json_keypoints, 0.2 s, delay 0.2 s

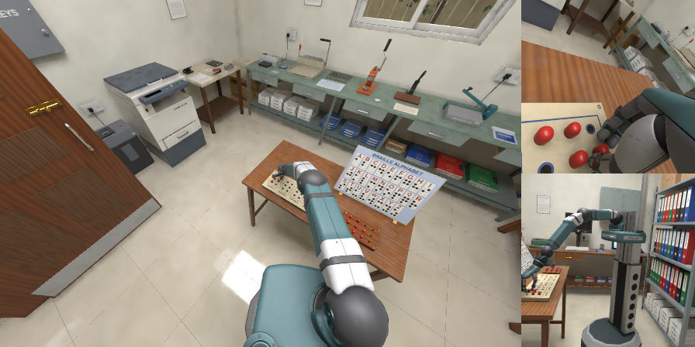R 749 215 42, 0 0 -100, 96 28 0, 18, tips 15 30 124, 21 63 126, 4 64 126. Base. Camera 15 190 962, 62 14 -78, 22 -98 0
{"arm": {"points": [748.4, 214.8, 161.8, 730.6, 209.6, 41.7, 767.2, 220.2, 41.9], "thumb": [14.8, 30.2, 123.9], "index": [21.4, 62.9, 125.7], "middle": [3.7, 63.6, 125.7]}, "base": [0.0, 0.0, 0.000]}

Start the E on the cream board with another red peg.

{"arm": {"points": [744.5, 207.2, 198.5, 726.2, 202.1, 78.4, 763.9, 212.6, 78.6], "thumb": [14.9, 30.3, 123.9], "index": [21.3, 64.8, 125.7], "middle": [3.7, 64.6, 125.6]}, "base": [0.0, 0.0, -0.001]}
